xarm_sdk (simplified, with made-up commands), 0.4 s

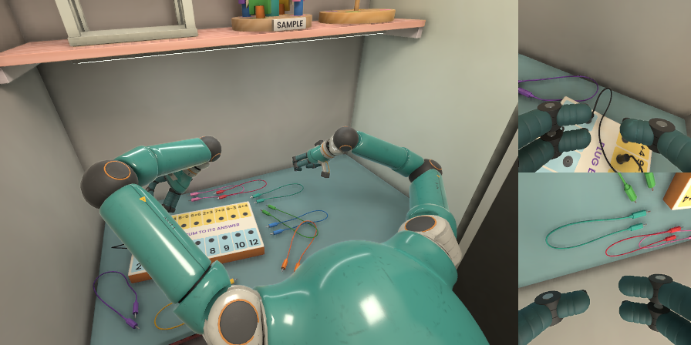R 573 -180 192, 66 20 -72, -1 97 26, 22, tips 0 -20 129, 12 19 131, -12 19 131. L 524 347 232, 5 80 -60, 94 17 30, 22, tips 0 21 129, 12 -18 130, -12 -18 131. Base. Camera -167 269 716, 79 -30 -54, -37 -93 -4
right.set_servo_cartesian([572.7, -179.6, 191.7, 160.1, 39.7, 167.7])
right.set_gripper_position(151)
right.move_thumb(0.0, -20.5, 129.4)
right.move_index(11.5, 19.0, 130.6)
right.move_middle(-11.5, 19.0, 130.6)
left.set_servo_cartesian([524.3, 347.3, 231.9, 153.3, -47.9, 120.9])
left.set_gripper_position(147)
left.move_thumb(0.0, 20.8, 129.0)
left.move_index(11.5, -18.2, 130.2)
left.move_middle(-11.5, -18.2, 130.6)
base.move(0.0, 0.0, 0.0)

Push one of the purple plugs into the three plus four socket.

right.set_servo_cartesian([572.6, -179.6, 191.9, 160.1, 39.7, 167.7])
right.set_gripper_position(150)
right.move_thumb(0.0, -19.7, 128.8)
right.move_index(11.5, 19.2, 130.8)
right.move_middle(-11.5, 19.2, 130.8)
left.set_servo_cartesian([524.4, 347.3, 231.7, 153.2, -47.9, 120.9])
left.set_gripper_position(150)
left.move_thumb(0.0, 20.6, 130.0)
left.move_index(11.5, -19.0, 130.2)
left.move_middle(-11.5, -19.0, 130.6)
base.move(-5.0, -14.1, 2.0)
